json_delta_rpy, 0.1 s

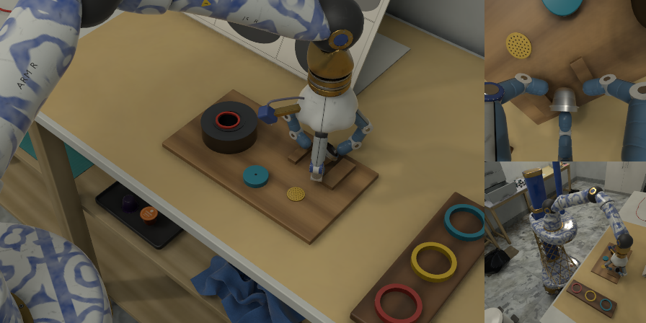R 604 151 20, 0 1 -100, 61 79 0, 48, tips 0 -32 133, 28 16 133, -28 16 133. Base. Camera 193 -510 840, 27 63 -73, 91 -41 -2

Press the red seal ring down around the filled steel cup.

{"arm": {"position": {"x": -1.7, "y": 0.4, "z": 1.5}}}
